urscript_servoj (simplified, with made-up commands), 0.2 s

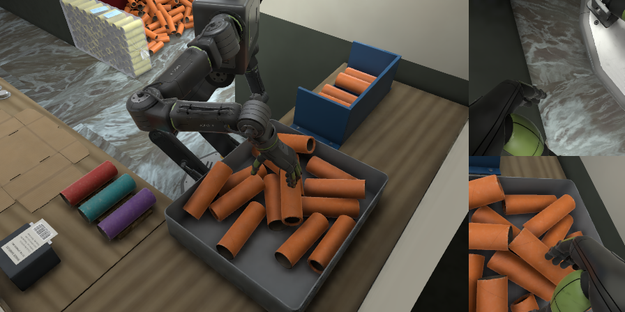R joints 111 116 -98 109 96 -82 -20, 253 -528 962, -24 0 -97, 94 25 -24, 80, tips 15 0 124, 21 95 126, 4 94 125, -12 95 122, -28 96 106. L joints -8 16 -25 29 11 -25 15, 37 343 355, -68 15 -72, -74 -9 67, 96, tips 15 12 123, 21 -106 124, 4 -106 125, -13 -107 122, -28 -104 102. Torso joints 400. Base. Camera 308 -1180 1685, -16 68 -71, 97 22 -1
right: servoj([1.9292, 2.0280, -1.7106, 1.9002, 1.6824, -1.4362, -0.3511])
right: rq_move(43)
right: set_thumb([0.015, 0.000, 0.124])
right: set_index([0.021, 0.095, 0.126])
right: set_middle([0.004, 0.094, 0.125])
right: set_ring([-0.012, 0.095, 0.122])
right: set_little([-0.028, 0.096, 0.106])
left: servoj([-0.1314, 0.2752, -0.4359, 0.4990, 0.1859, -0.4344, 0.2614])
left: rq_move(0)
left: set_thumb([0.015, 0.012, 0.123])
left: set_index([0.021, -0.106, 0.124])
left: set_middle([0.004, -0.106, 0.125])
left: set_ring([-0.013, -0.107, 0.122])
left: set_little([-0.028, -0.104, 0.102])
set_torso([0.400])
set_base([0.000, 0.000, 0.0000])

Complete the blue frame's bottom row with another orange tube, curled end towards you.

right: servoj([1.9483, 2.1354, -1.7638, 1.8491, 1.5533, -1.3344, -0.2369])
right: rq_move(42)
right: set_thumb([0.015, 0.000, 0.125])
right: set_middle([0.004, 0.094, 0.126])
right: set_ring([-0.013, 0.096, 0.122])
right: set_little([-0.028, 0.096, 0.107])
left: servoj([-0.1231, 0.2711, -0.4369, 0.4802, 0.1889, -0.4258, 0.2566])
set_torso([0.401])
